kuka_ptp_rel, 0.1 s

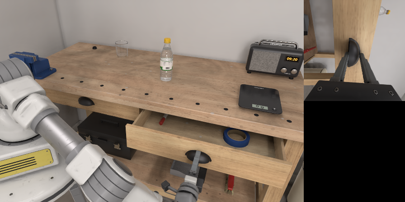R joints 64 108 38 68 54 65 -70, 560 -107 49, 70 71 9, -6 -6 100, 33. Torso joints 342. Camera 133 -621 699, 35 78 -52, 91 -41 0

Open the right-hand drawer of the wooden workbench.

PTP_REL {A1 1.78, A2 -0.57, A3 -1.19, A4 0.26, A5 -0.87, A6 1.54, A7 0.34}
GRIP(0.0)
